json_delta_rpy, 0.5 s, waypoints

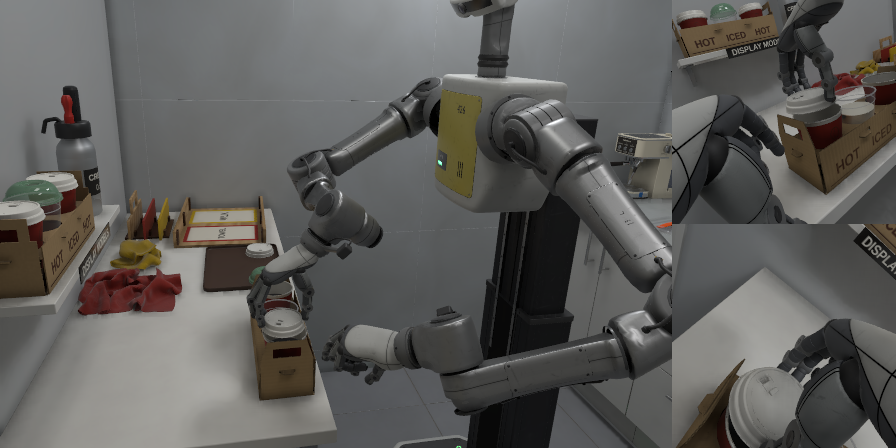R 534 192 1001, 0 -1 -100, 100 1 0, 69, tips 12 10 134, 26 95 136, 7 95 135, -11 90 131. L 429 323 963, 18 -50 -85, -87 33 -37, 47, tips 12 -8 134, 16 -94 136, 6 -47 81, -11 -36 72. Base. Camera 622 1127 1505, -19 -93 -31, -98 19 2

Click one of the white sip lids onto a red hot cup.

{"right": {"position": {"x": -1.3, "y": -1.8, "z": -7.1}, "rotation": {"roll": 0.3, "pitch": 0.0, "yaw": 0.0}, "grip": 0.55, "thumb": {"thumb_x": -4.0, "thumb_y": 18.1, "thumb_z": -2.0}, "index": {"index_x": -0.9, "index_y": -10.5, "index_z": 0.0}, "middle": {"middle_x": -0.4, "middle_y": -7.4, "middle_z": -0.3}, "ring": {"ring_x": 0.0, "ring_y": 0.2, "ring_z": 0.0}}, "left": {"position": {"x": 0.2, "y": 0.0, "z": -0.1}, "thumb": {"thumb_x": 0.5, "thumb_y": 0.1, "thumb_z": 0.0}, "index": {"index_x": 0.0, "index_y": 0.1, "index_z": 0.0}, "middle": {"middle_x": -0.1, "middle_y": 0.1, "middle_z": 0.2}, "ring": {"ring_x": 0.0, "ring_y": 0.0, "ring_z": 0.1}}, "base": {"forward": 0.2, "left": 0.6, "turn_left": 0.0}}
